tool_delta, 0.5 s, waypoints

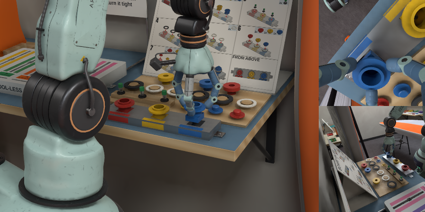R 61 513 1153, 0 100 0, 28 0 96, 45, tips 0 -31 146, 26 15 146, -27 15 146. Camera 1431, -2 41 91, 100 4 0

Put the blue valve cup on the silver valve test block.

R497500509500500498486t500509497i489494496m511494496
